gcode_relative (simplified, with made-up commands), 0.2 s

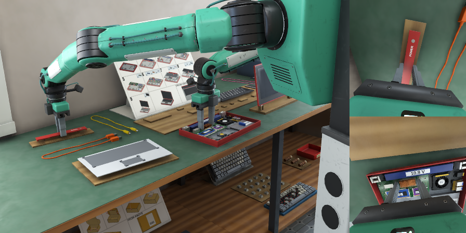R 460 169 28, 0 0 -100, 41 -91 0, 49. L 624 674 27, 1 -1 -100, -98 -18 -1, 24. Base. Camera -861 807 582, 88 -34 -34, -37 -93 -3

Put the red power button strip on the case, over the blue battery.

T1 G91 G1 X0.3 Y-1.1 Z16.1
T2 G91 G1 X-0.3 Y-0.6 Z15.2 A0.0 B0.0 C0.0 S18.0
